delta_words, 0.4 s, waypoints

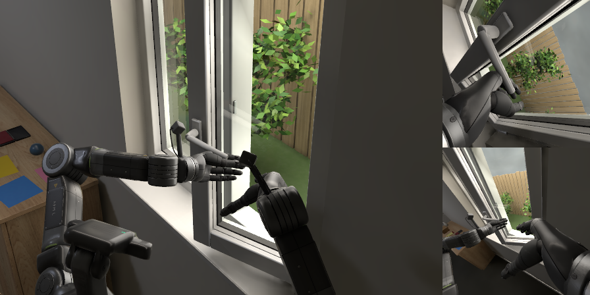R 41 770 996, -58 64 50, 62 -4 78, 96, tips 15 -12 123, 21 106 124, 4 106 125, -13 107 122, -28 104 102. L 43 902 1303, 99 14 4, 10 -41 -90, 15, tips 15 -33 125, 21 -65 126, 4 -61 125, -12 -62 122, -27 -64 110. Camera 2286, 0 55 84, 100 1 0

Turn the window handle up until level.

R left 1 near 2 tipaway 0 L right 6 up 24 away 5 tipnear 1 cw 1 close 1t500500500i501503499m500500501r500500500l500500500
